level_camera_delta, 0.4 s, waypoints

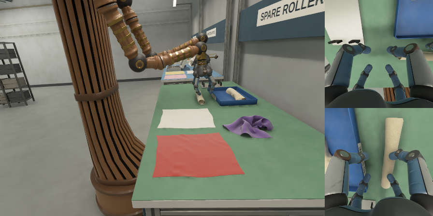R 270 309 1132, 9 100 -1, -65 7 76, 86, tips 0 -53 178, 53 0 178, 0 53 179, -53 0 179. L 305 248 1362, 0 100 0, 65 0 -76, 70, tips 0 45 179, 44 0 179, 0 -45 179, -44 0 179. Base. Camera 1186, -2 34 94, 100 7 0

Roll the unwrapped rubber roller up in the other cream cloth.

R517501499500500499499t500500500i500501501m500500500r500500500 L500500500500500500501t500500500i500500500m500501500r501500500 B500500500
